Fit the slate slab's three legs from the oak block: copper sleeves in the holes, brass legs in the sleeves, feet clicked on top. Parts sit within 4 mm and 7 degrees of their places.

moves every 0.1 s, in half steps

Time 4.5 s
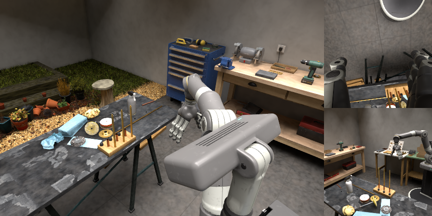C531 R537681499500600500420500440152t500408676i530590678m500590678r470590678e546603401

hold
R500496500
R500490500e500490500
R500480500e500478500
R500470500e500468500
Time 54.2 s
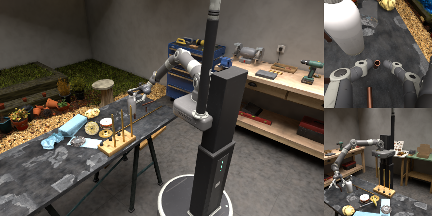C531 R446740688436570469448490585025t500474675i530624658m500523678r470624657e537627652

Ri500501499r500501499
hold
hold
Rt500499501
Rt500490504i500496504m500510503r500496504
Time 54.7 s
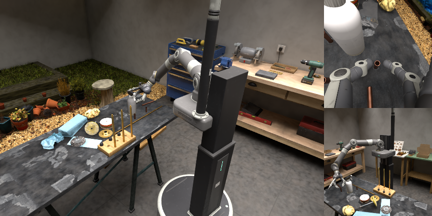C531 R446739688436570469448490585026t500474676i530624657m500523678r470624657e537626652

Rt500471507i500485511m500529506r500485511
Rt500447504i500475517m500552504r500475517
Rt500443498i500475516m500553499r500471517
Rt500458494i500479511m500537495r500479511
Rm500521494
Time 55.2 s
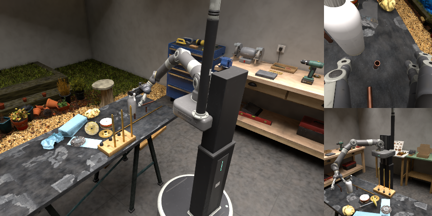C531 R446739688436570469448490585140t500418680i530597675m500581682r470595676e537626652

Rt500488495
hold
R501498498t500501498i500495500m500497499r500495500
R504496495502504496500t500511499i500487500m500488500r500487500
R511492490506512492500t500512500i500488500m500488500r500488500
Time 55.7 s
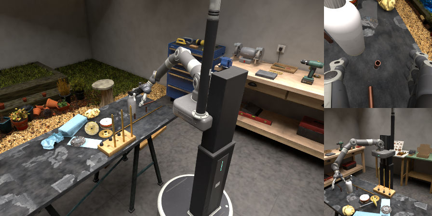C531 R446739688436571470449490585149t500412676i530585678m500584678r470585678e537624651

R522484481510520487500t500511500i500489500m500489500r500489500
R529476474512528483500t500508500i500489500m500489500r500489500
R535474465514536480500t500507500i500489500m500489500r500489500
R537474457514540478500t500506500i500489500m500489500r500489500
R539476447513542475500t500507500i500489500m500489500r500489500
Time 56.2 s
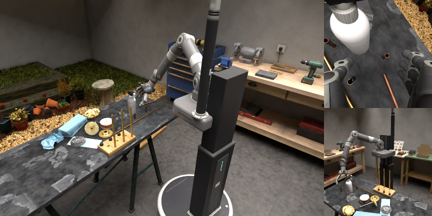C531 R454734680444583496474486596117t500426676i530567678m500567678r470567678e541598645

R539478438512546474500t500507500i500488500m500489500r500488500
R537480429511550476500t500508500i500488500m500489500r500488500
R536484420509550480500t500509499i500488500m500489500r500488500
R536488411508550482500t500510499i500488500m500488500r500488500
R534492401506552483500t500510500i500488500m500488500r500488500
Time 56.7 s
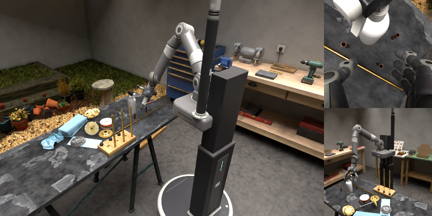C531 R465729661466591525516479596090t500437676i530550678m500550678r470550678e535580633

R528494390506552487500t500510500i500488500m500488500r500488500e443474452
R523496385509550491500t500511500i500488500m500488500r500488500e439486455
R521500385509546495500t500510500i500488500m500488500r500488500
R516502382509542500500t500511500i500488500m500488500r500488500
R510504380510536502500t500512500i500489500m500488500r500489500
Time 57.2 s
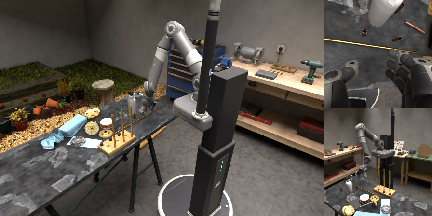C531 R473727627488589544558471576055t500452676i530531678m500531678r470531678e519575620

R506506380511532505500t500512500i500495500m500494500r500495500
R503506383514528508500t500512500i500496500m500495500r500496500e405526429
R500506384517524512500t500512500e407536425
R499506390519518515500t500513500i500498500r500498500e410542418
R495504399521510516500t500502499i500497499m500498499r500497499e415540402
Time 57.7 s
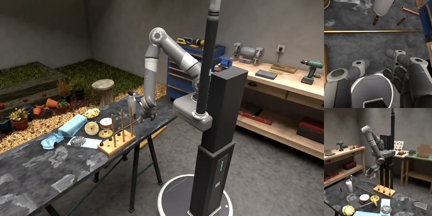C531 R474728597489580559577469556032t500469676i530525678m500524678r470525678e495582600

R494502407520506518500t500503500i500499500m500500499r500499500
R490500414521502521500t500503499i500498499m500499499r500498499
R489496423523498521500t500509498i500496499m500497499r500496499
R489496427525496522500t500501500i500499500m500500501r500499500
R488494433525492527500t500505499i500498500m500498500r500498500e469546361
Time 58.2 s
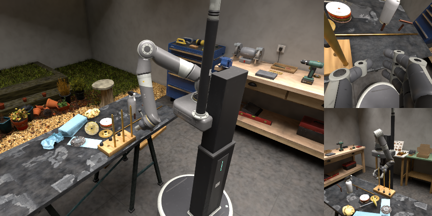C531 R471727577476564573582473551025t500474675i530522677m500522677r470522677e478592566

R485490441526486529500t500500501i500503501m500502501r500503501e483548358
R481488450527484532500t500500501e495548355
R480486456527480537500e508554352
R479482464526476540500e521558356
R478480475525476542500e530562366
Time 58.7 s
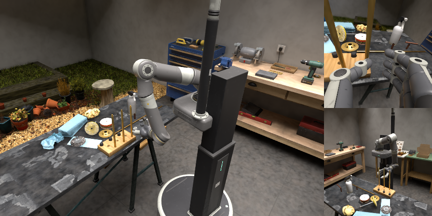C531 R464722563444529578578488561027t500473676i530524678m500524678r470524678e477606527

R478478486521476540500
R479480493517476536500
R484482497513482530500
R489488500510488522500
R493494501506492511500
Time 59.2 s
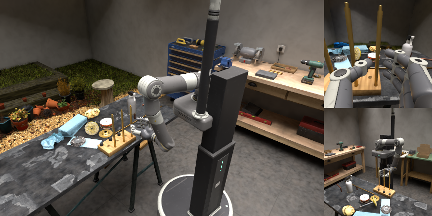C531 R460717561428502569569499572027t500473676i530524678m500524678r470524678e486620503

hold
hold
R502500501
hold
R498500504t500502500i500499500m500499500r500499500
R491500509t500509497i500495499m500495499r500495499
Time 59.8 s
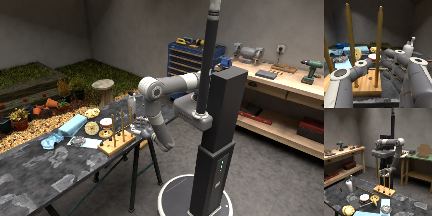C531 R459716562427501568568500573027t500473676i530524678m500524678r470524678e487621502

R487500514501502503500t500503499i500498499m500498499r500498499e490504513
R484500517t500511496i500494498m500494498r500494498e488504517
R484500517t500500501i500499500m500499500r500499500e487500518
R486498516t500507498i500496499m500496499r500496499
R487500514t500496502i500501501m500502501r500501501
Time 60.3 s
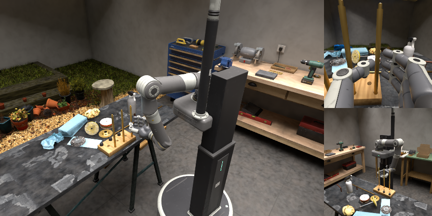C531 R455716566427499569569500573015t500481674i530520677m500519677r470520677e484621506

R488500512t500496502
R491500509
hold
hold
Rt500503500i500498500m500498500r500498500
Rt500505500i500496501m500496501r500496501
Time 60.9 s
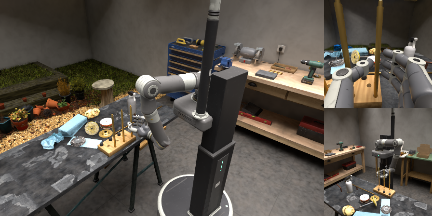C531 R453716568427499569569500573020t500478676i530520678m500521678r470520678e483621508

Rt500505500
Rt500505500i500495500m500495500r500495500
Rt500505500i500494500m500494500r500494500
Rt500501500i500494500m500494500r500494500
Rt500501499i500499499m500499499r500499499
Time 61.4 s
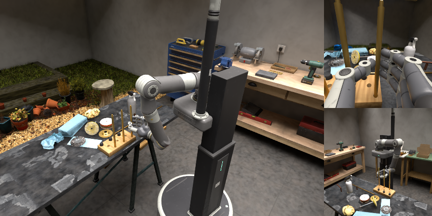C531 R453717568427499569569500573009t500482677i530515679m500515679r470514679e483621508

Rt500510496i500496498m500496498r500496498
Rt500520491i500493496m500493496r500493496
Rt500525488i500488495m500489495r500488495
R500498500m500488495
R500486500i500487495r500488495
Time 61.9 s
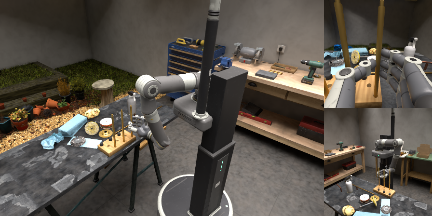C531 R453716568427499569569500573006t500484675i530514678m500514678r470514678e483621508

R500470500
R500458500e501454513
R501452503
R500458515501508498500
R498468528501516498500
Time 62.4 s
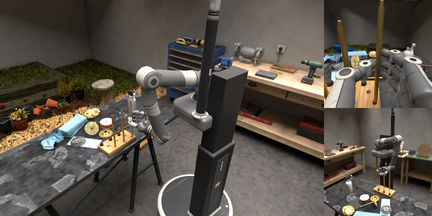C531 R453706569429500570570499571006t500484675i530514678m500514678r470514678e484609511

R494466548500524496500
R488458565501528494500e485438577
R482452578499526493500e488436589
R480454583498520495500e494440587
R477456584500512496500e497448584
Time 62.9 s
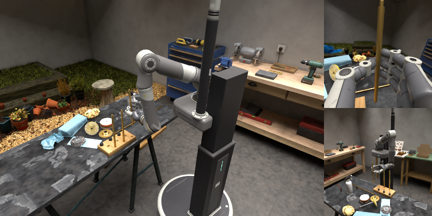C531 R450695587447504584584496554006t500484675i530514678m500514678r470514678e481594531

R474462587500506496500e502454584
R472466591500500496500e504460583
R474472591500496496500e506466579
R478480593502492496500e505478577
R481490595502488496500e502490573
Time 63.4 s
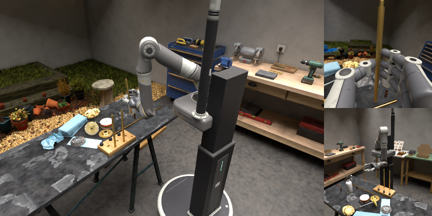C531 R443687612447506584584492553006t500484675i530514678m500514678r470514678e482584554

R491508593503482499500e489514568
R502524589505480502500e475542559
R517540569507482503500e467566544
R527548547505486502500
R528542526505492502500
